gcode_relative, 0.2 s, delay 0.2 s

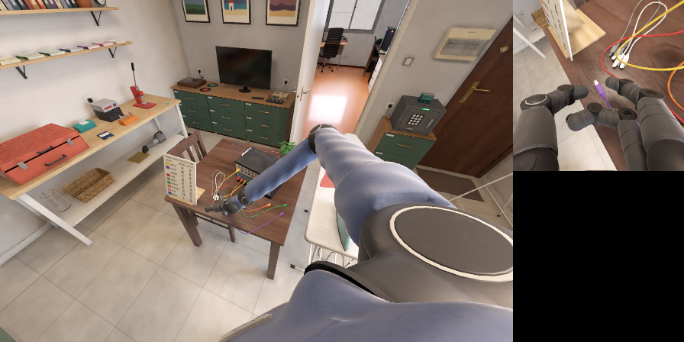R 819 -190 806, 70 17 -70, 1 -97 -23, 3, tips 0 -28 169, 15 20 178, -15 -25 119. Base. Camera 126 -52 1733, 61 -39 -69, -54 -84 0

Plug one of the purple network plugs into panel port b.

G91 G1 X-1.2 Y-0.4 Z-0.8 A0.0 B-0.2 C-0.1 S2.7
